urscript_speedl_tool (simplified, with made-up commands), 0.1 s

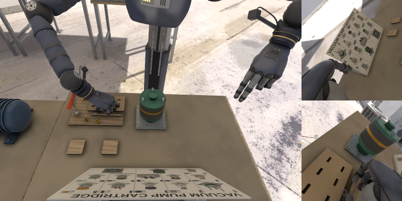R -161 615 471, 0 100 0, 100 0 2, 15, tips 17 26 106, 17 68 108, 6 44 74, -10 40 66, -22 39 59. L 322 341 377, 0 100 0, 62 0 78, 96, tips 15 12 123, 23 -105 125, 7 -106 126, -10 -40 66, -21 -39 60. Base. Camera 1490, 5 75 66, 100 -6 0

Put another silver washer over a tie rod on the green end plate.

right: speedl(in_tool([0.002, -0.021, 0.072, 0.00, 0.00, 0.00]), a=5)
right: rq_move(216)
right: set_thumb([0.000, 0.000, 0.000])
right: set_index([0.000, 0.000, 0.000])
right: set_middle([0.000, 0.000, 0.000])
right: set_ring([0.000, 0.000, 0.000])
right: set_little([0.000, 0.000, 0.000])
left: speedl(in_tool([0.000, 0.000, 0.000, 0.00, 0.00, 0.00]), a=5)
left: rq_move(0)
left: set_thumb([0.000, 0.000, 0.000])
left: set_index([0.000, 0.000, 0.000])
left: set_middle([0.000, 0.000, 0.000])
left: set_ring([0.000, 0.000, 0.000])
left: set_little([0.000, 0.000, 0.000])
set_base([0.000, 0.000, 0.00])
